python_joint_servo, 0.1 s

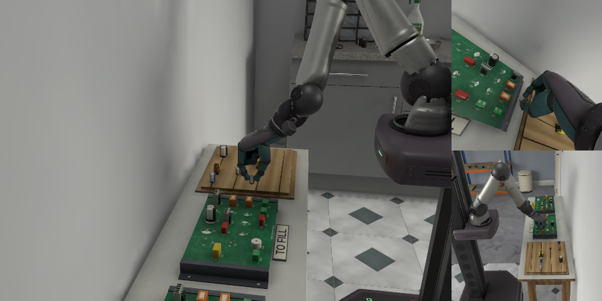R joints 27 40 47 132 52 -40 -53, 457 84 75, 4 0 -100, 100 -4 4, 2, tips 15 34 124, 16 58 125, 7 44 65, -10 41 58, -21 41 53. Torso joints 643. Base. Camera 347 1111 586, 15 -91 -39, -99 -17 -1
arm.servo_j([0.474, 0.703, 0.822, 2.304, 0.910, -0.700, -0.927])
arm.gripper.move(0.002)
arm.move_thumb(0.015, 0.034, 0.124)
arm.move_index(0.016, 0.058, 0.125)
arm.move_middle(0.007, 0.044, 0.065)
arm.move_ring(-0.010, 0.041, 0.058)
arm.move_little(-0.021, 0.041, 0.053)
torso.move(0.643)
base.move(0.000, 0.000, 0.000)

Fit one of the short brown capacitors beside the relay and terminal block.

arm.servo_j([0.290, 0.771, 0.836, 2.242, 0.994, -0.807, -0.910])
arm.gripper.move(0.000)
arm.move_thumb(0.016, 0.040, 0.122)
arm.move_index(0.017, 0.053, 0.123)
arm.move_middle(0.007, 0.045, 0.064)
arm.move_little(-0.021, 0.041, 0.052)
